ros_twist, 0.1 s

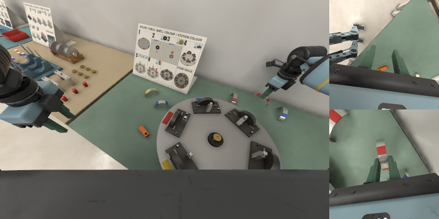R 580 -528 890, 0 -1 -100, 54 -84 1, 19. L 354 313 1008, 0 1 -100, 100 4 1, 40. Base. Head 0 54. Camera 182 0 1313, 59 0 -81, 0 -100 0

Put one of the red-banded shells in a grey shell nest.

right_twist: {linear: {x: -0.054, y: 0.170, z: 0.104}, angular: {x: 0.04, y: -0.01, z: 0.72}}
right_gripper: {position: 0.016}
left_twist: {linear: {x: 0.000, y: 0.000, z: 0.000}, angular: {x: 0.00, y: 0.00, z: 0.00}}
left_gripper: {position: 0.040}
cmd_vel: {linear: {x: 0.000, y: 0.000}, angular: {z: 0.00}}
head: {pan: 0.00, tilt: 0.00}
